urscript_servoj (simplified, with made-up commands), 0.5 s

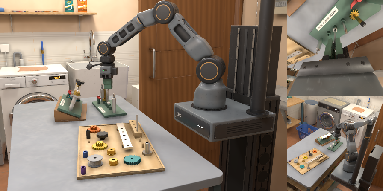R joints 44 34 90 0 56 -14, 425 -346 130, 0 1 -100, -50 -87 0, 7. Torso joints 537. Base. Camera 804 1060 439, -36 -90 -24, -93 38 0
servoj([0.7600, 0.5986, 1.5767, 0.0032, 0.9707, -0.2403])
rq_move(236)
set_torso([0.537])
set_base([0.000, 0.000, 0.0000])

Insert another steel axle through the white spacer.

servoj([0.7609, 0.6091, 1.5873, 0.0033, 0.9500, -0.2413])
rq_move(255)
set_base([0.000, 0.000, 0.0002])
